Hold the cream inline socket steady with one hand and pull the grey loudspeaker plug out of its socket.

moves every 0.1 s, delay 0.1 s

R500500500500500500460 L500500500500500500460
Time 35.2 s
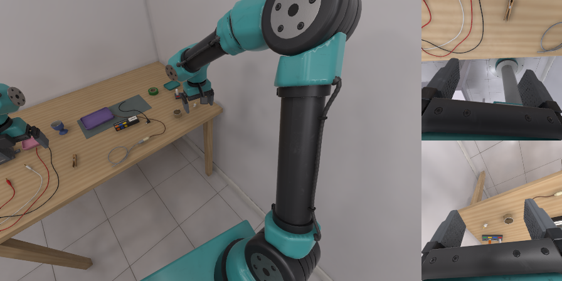C551 R488623391499600500411500455094 L348626338501600501589499545094

R497501500499502500460 L503501502500502500460
R492503500496504501460 L508503506500505500460
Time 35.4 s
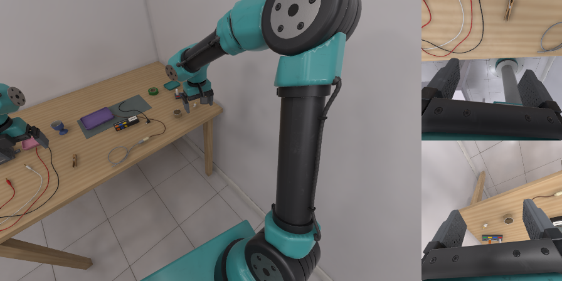C551 R487624391499600500410499456082 L349626338501600501590499544084

R482506501492509501464 L518506512500510500462
R471510502487514502500 L529509519500516500500
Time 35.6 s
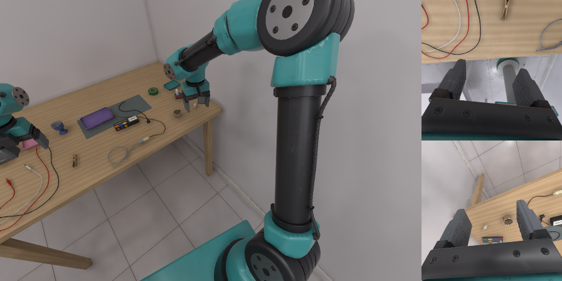C551 R484625391498600494408496461064 L352628341501600501593499538066

R464513502485517503500 L535511523501519500500
R464512502484518503500 L536511523501520500500
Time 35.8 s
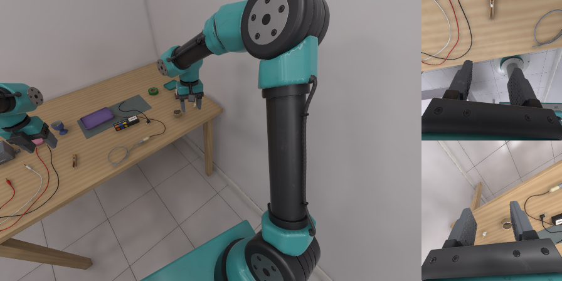C551 R476627391494598483404490474046 L360630345501600501597499524048

R463512503483519503500 L536511524501521500500
R464512503484519502500 L536511524500520500500
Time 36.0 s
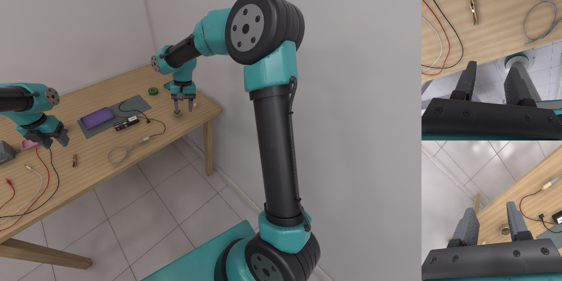C551 R468630392489595472402486490046 L368632351501600501600499508046

R462513503484518502500 L537511524500520500500
R462513503484518503500 L537512524501521499500
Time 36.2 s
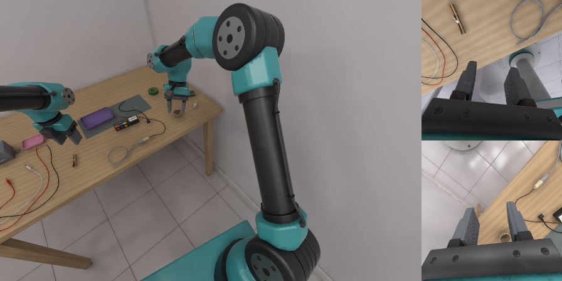C551 R459633392483591462401484506046 L376635356501600501600500493046

R464513502484518503500 L535513523501520499500
R464513502484519503500 L535514523501520500500
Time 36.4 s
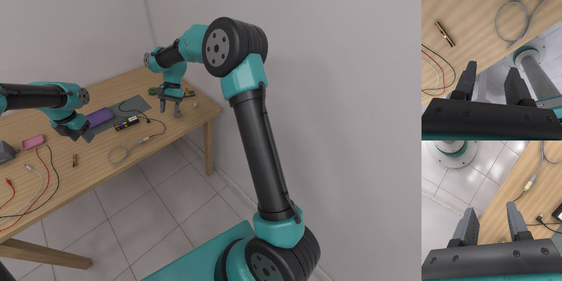C551 R451635393476586454404484521046 L384638361501600502597499477046

R463515502484519503500 L536516524501521500500
R464517501484519504500 L535517523500521500500
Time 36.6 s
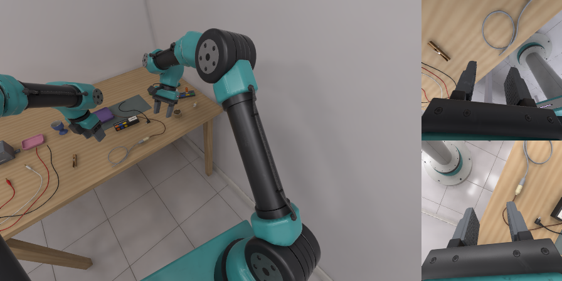C551 R443638393467579448408486536046 L392641366501600502592500462046

R465520500484518504500 L533521522500520500500
R467523498484518503500 L532525522501520500500
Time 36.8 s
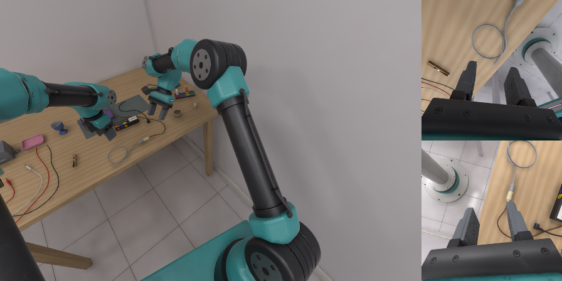C551 R435643393458571444414489550046 L400646371502600502585500448046

R471527496485517502500 L527529519501518499500
R477529494487516502500 L521530514501514499500
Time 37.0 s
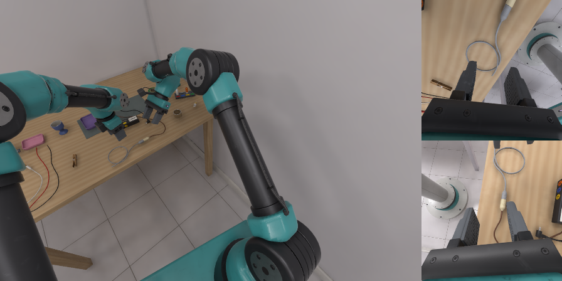C551 R428648392449563442422495562046 L406652375502600502577500436046

R483525494491512502500 L514525510500510500500
R490517496494508502500 L509517507500507500500
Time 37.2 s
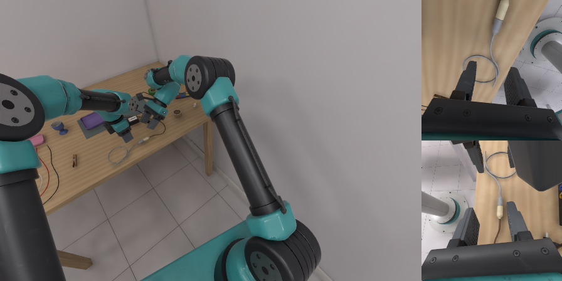C551 R424654391443558442428499570046 L409658378502600502571500430046

R495508498497504501500 L504508503501504500500
hold
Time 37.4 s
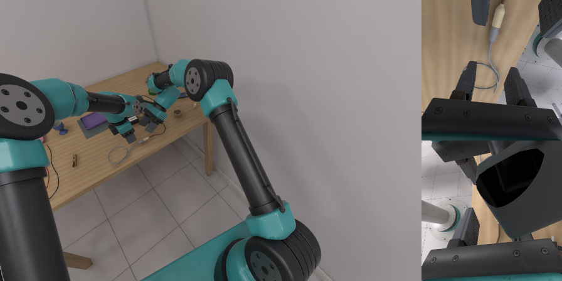C551 R423656391440556443431500572046 L410660379502600502569500427046

L500500500
hold
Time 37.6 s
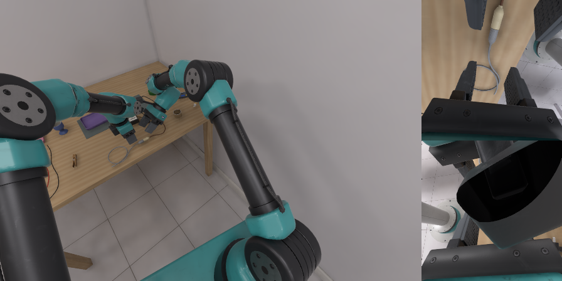C551 R423656391440556443431500572046 L410660379502600503569500427046

R501500500500500500492 L500500500500500500492
R499503499500501500500 L500503501
R497507499500502500500 L501507503500501500500
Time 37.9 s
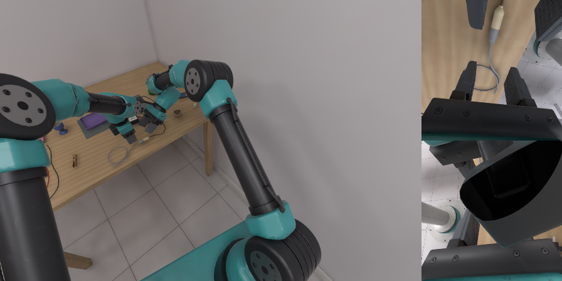C551 R423656391440556443431500572040 L411660379502600503569500427042

R495512498500503500500 L502513505500503500500
R494516498500504500500 L504517506500504500500
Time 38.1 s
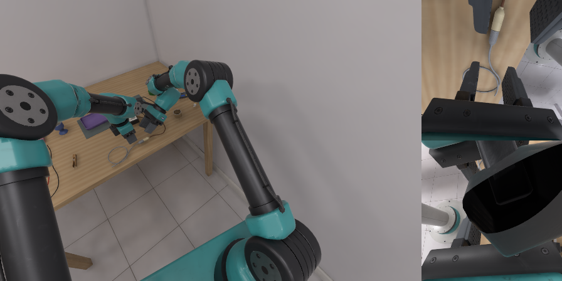C551 R422658390439556444432500574038 L411662380502600503568500426038

R494518498500504500500 L504521507500503500500
R494519498500503500500 L504521507500503500500
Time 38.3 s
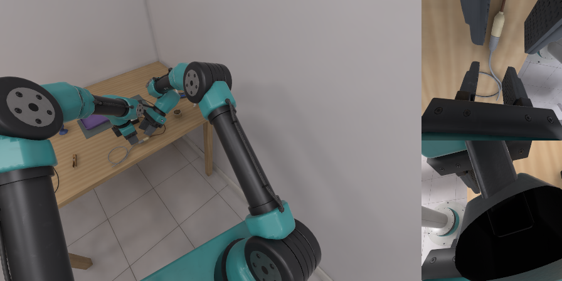C551 R420662390437556446435500576038 L412667381503600502565500424038

R495518498500502500500 L503520505
R497516498 L502517503500501500500
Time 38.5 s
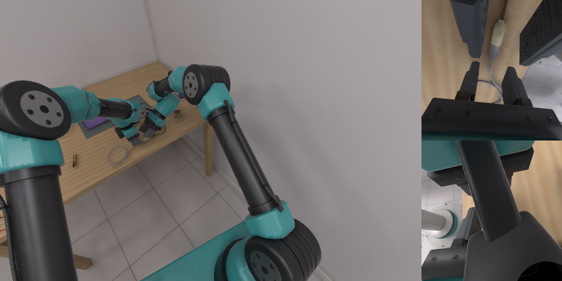C551 R419667389436556447436500577038 L413671382503600502564500423038

R499512499 L502513501
R499508499 L501508501
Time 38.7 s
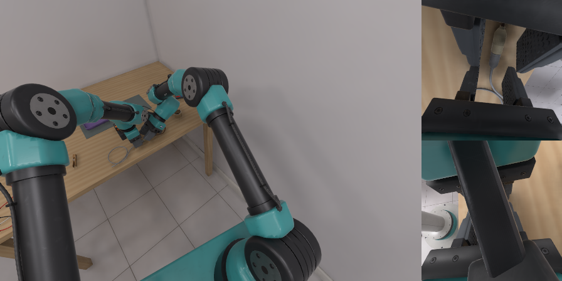C551 R419670389436556447437500577038 L413675383503600502563500423038

R500504500
R500501500 L500502500
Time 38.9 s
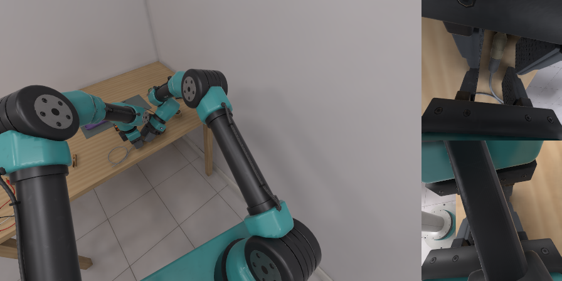C551 R418671389436556447437500577038 L413676383503600502563500423038

hold
hold
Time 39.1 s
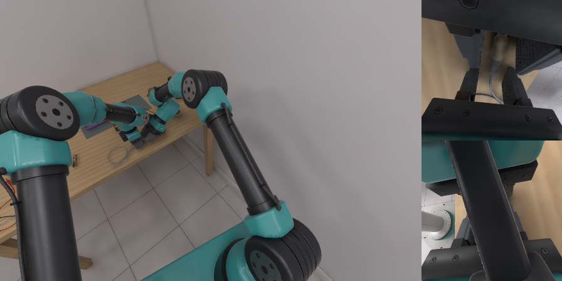C551 R419671389436556447437500577038 L413676383503600502563500423038

R500500500500500500462 L500500500500500500462
hold
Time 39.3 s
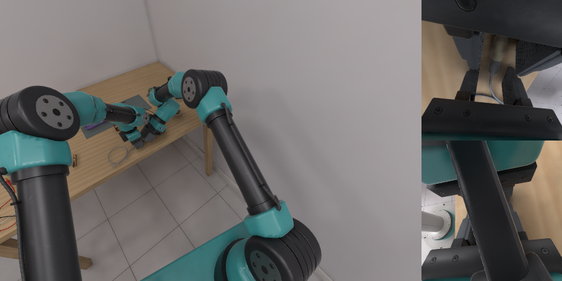C551 R419671389436556447437500577038 L413677383503600502563500423038

hold
hold
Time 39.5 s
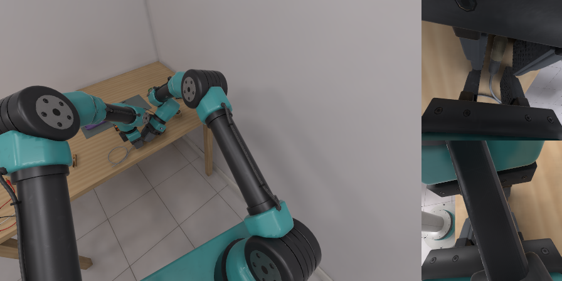C551 R419671389436556447437500577022 L413677383503600502563500423023

hold
hold
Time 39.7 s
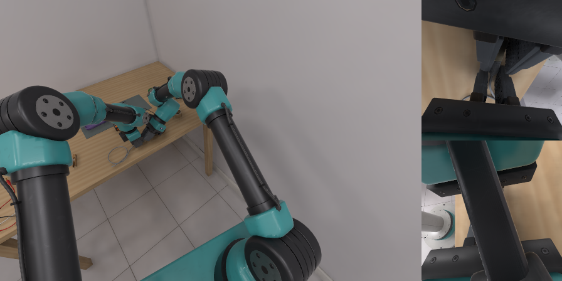C551 R419671389436556447437500577014 L413677383503600502563500423013

hold
hold
L498500498
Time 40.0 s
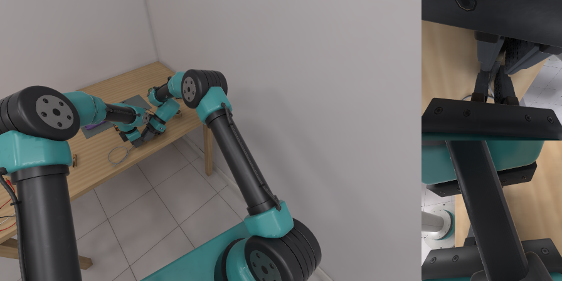C551 R419671389436556447437500577013 L413677383503600502563500423013

L496500497
L493500495
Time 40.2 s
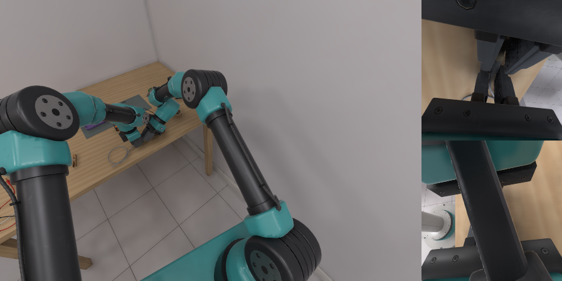C551 R418671388436556447437500577013 L413677383503600502563500423013

L491500492
L488499490
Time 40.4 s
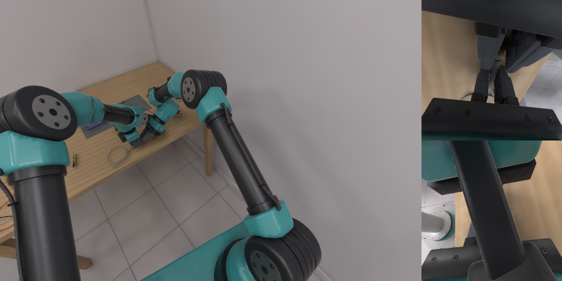C551 R418671388436556447436500577013 L411677381503600502563500423013

L488499490
L490500492
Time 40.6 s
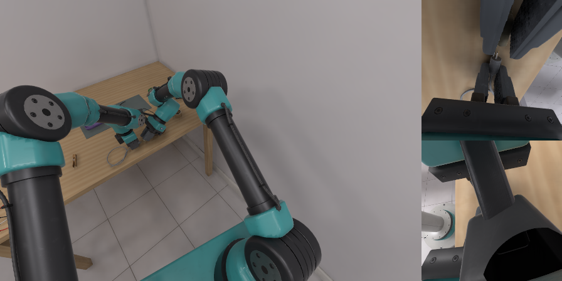C551 R419671389436556447437500577013 L408676379503600502563500423013

L492500494
L496500497
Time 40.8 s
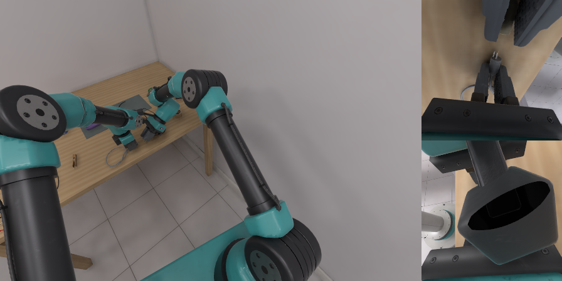C551 R419671389436556447437500577013 L406676378503600502563500423013

hold
hold
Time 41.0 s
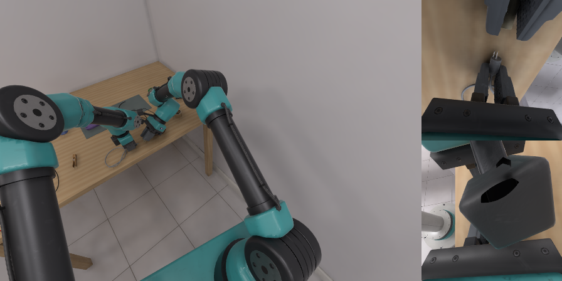C551 R419671389436556447437500577013 L406676377503600502563500423013

hold
R500500500500500500540 L500500500500500500540
R500500500500500500540 L500500500500500500540
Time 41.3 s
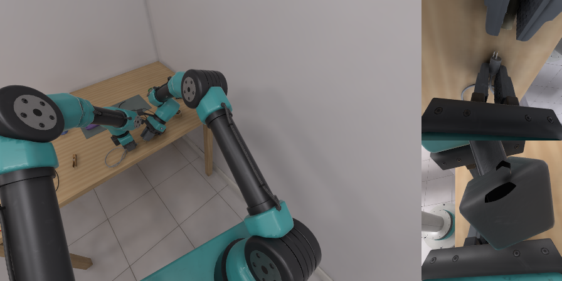C551 R419671389436556447437500577013 L406676377503600502563500423013

R500500500500500500540 L500500500500500500540
R500500500500500500534 L500500500500500500535
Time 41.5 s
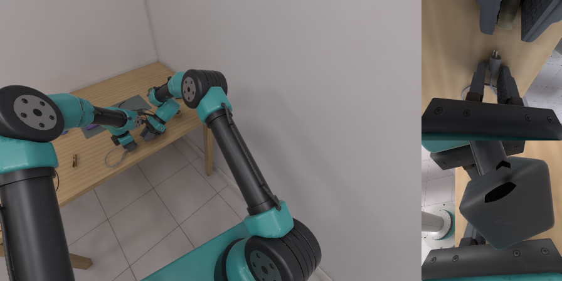C551 R419671389436556447437500577031 L406676377503600502563500423030

hold
hold
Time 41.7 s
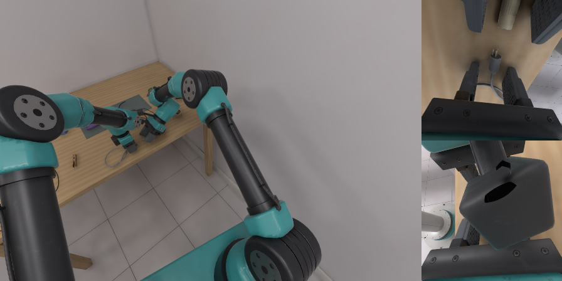C551 R419671389436556447437500577049 L406676377503600502563500423048

hold
hold
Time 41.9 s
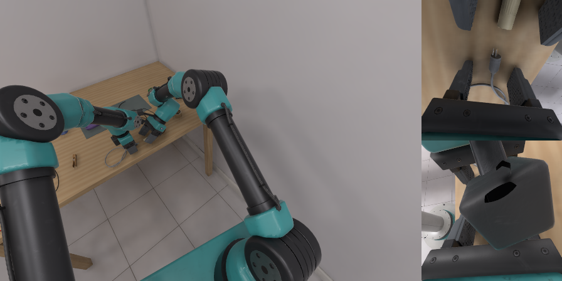C551 R419671389436556447437500577056 L406676377503600502563500423056

hold
R500499500 L500499500
R500496500 L500496500
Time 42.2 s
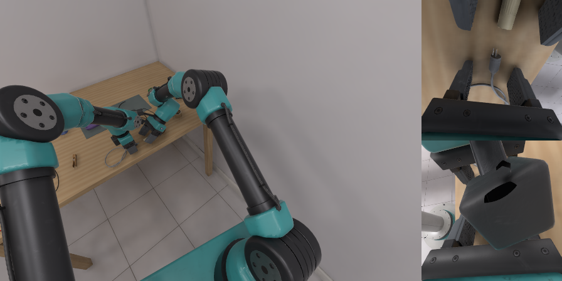C551 R419671389436556447437500577056 L406676377503600502563500423056

R500492500 L500492500
R501483501 L499483499
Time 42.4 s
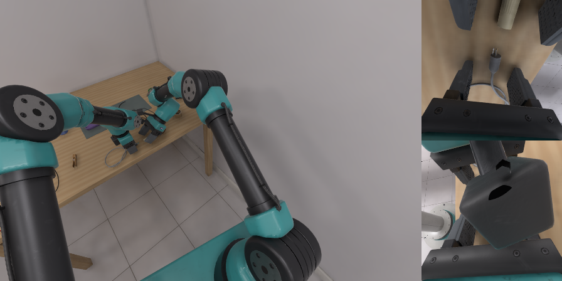C551 R419670389436556447437500577056 L406675377503600502563500423056

R503472502 L497471498
R507465503 L494465495
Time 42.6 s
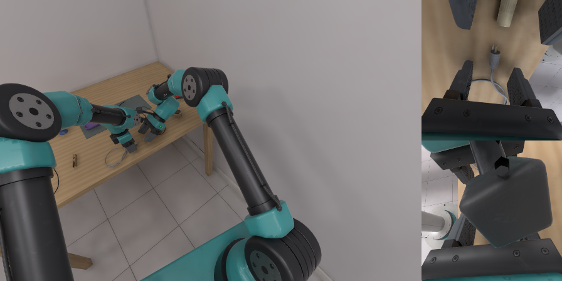C551 R419665389436556447437500577056 L406670377503600502564500423056

R513465505 L489465491
R517466508 L485467487
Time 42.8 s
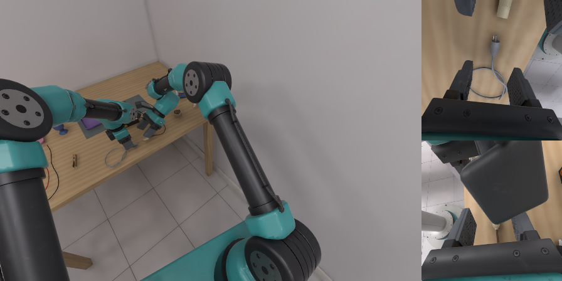C551 R421657390436556447437500577056 L404662376503600502563500423056

R520467509 L483468486
R518473508 L485473488
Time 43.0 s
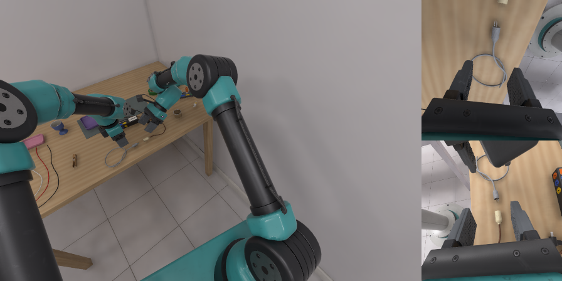C551 R425650392436556447437500577056 L401655373503600502563500423056

R513481506 L489480491
R507489503 L494489495
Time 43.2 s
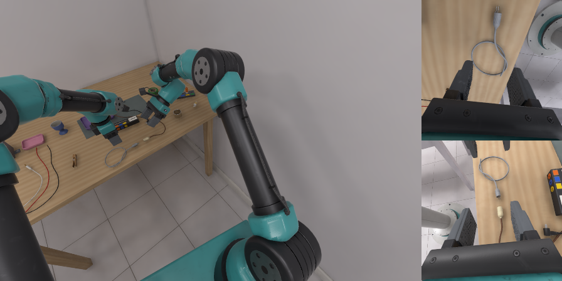C551 R429644393436556448437500577056 L398650370503600503563500423056

hold
L499499500
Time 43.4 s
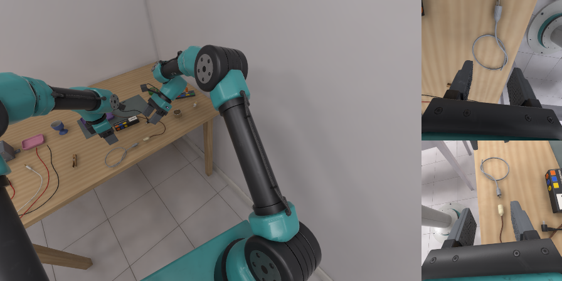C551 R430642394436556447437500577056 L397648369503600502563500423056

hold
L500500500
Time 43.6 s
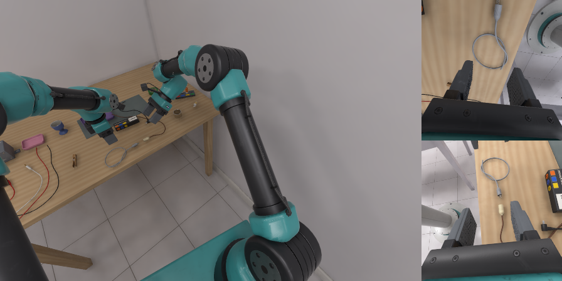C551 R430643394436556447437500577056 L396648369503600502563500423056

hold
hold
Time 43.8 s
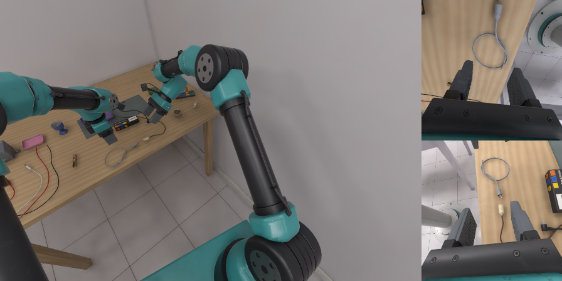C551 R430643394436556447437500577056 L396648369503600502563500423056

hold
hold
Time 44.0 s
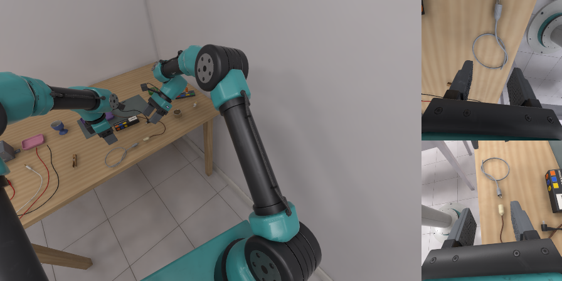C551 R430643394436556447437500577056 L396648369503600502563500423056

hold
hold
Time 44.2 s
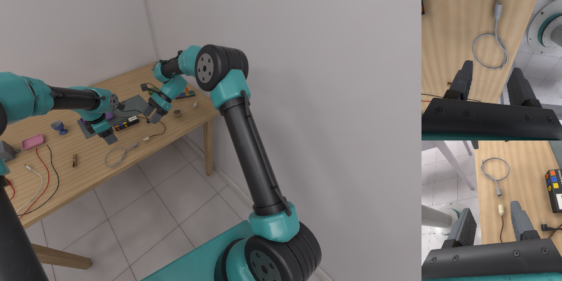C551 R430643394436556447437500577056 L396648369503600502563500423056

hold
hold
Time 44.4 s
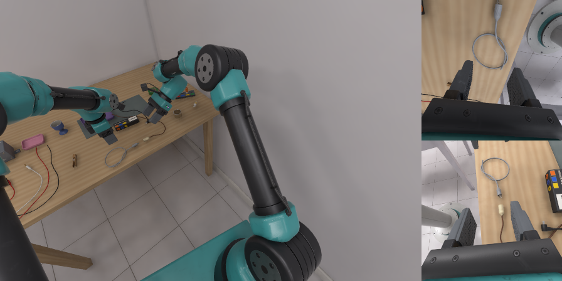C551 R430643394436556447437500577056 L396648369503600502563500423056

done
